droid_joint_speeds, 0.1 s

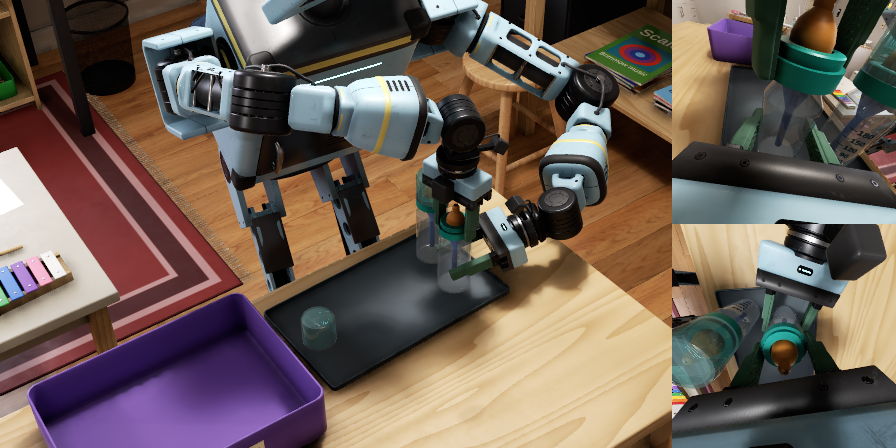R joints 142 -1 -111 82 -62 75 146, 477 64 141, 0 -1 -100, 95 33 -1, 55. L joints 85 44 -74 94 142 -51 93, 476 57 61, -17 -95 -25, -98 17 0, 56. Torso joints 386. Base. Camera 1628 -624 1277, -71 29 -64, 42 91 -6

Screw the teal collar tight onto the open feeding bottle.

[0.00, 0.01, 0.02, -0.01, 0.00, 0.02, -0.06, 0.39, 0.00, 0.00, 0.00, 0.00, 0.00, 0.00, 0.00, 0.60, 0.000, 0.000, 0.000, 0.00]
